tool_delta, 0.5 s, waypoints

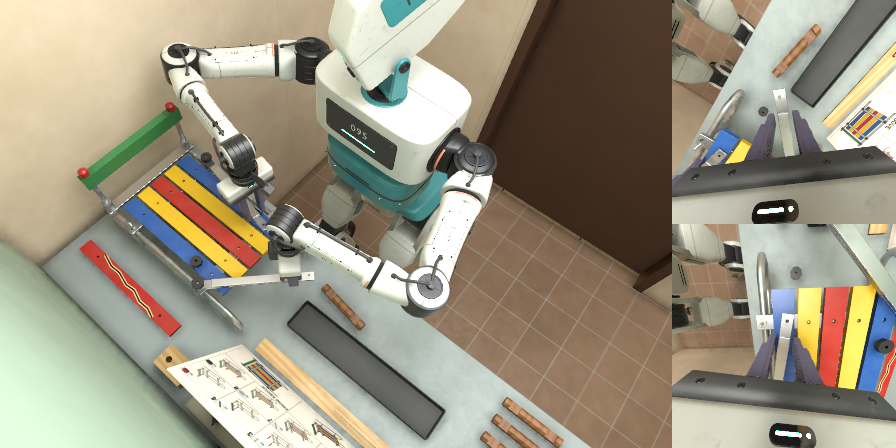R -196 1106 630, 0 100 0, -77 0 -64, 32. L -88 1106 454, 0 100 0, 9 0 -100, 32. Base. Camera 1255, 1 88 47, 100 -2 0

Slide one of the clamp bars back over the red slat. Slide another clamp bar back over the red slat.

R500500512500500499500 L500499513500500500500
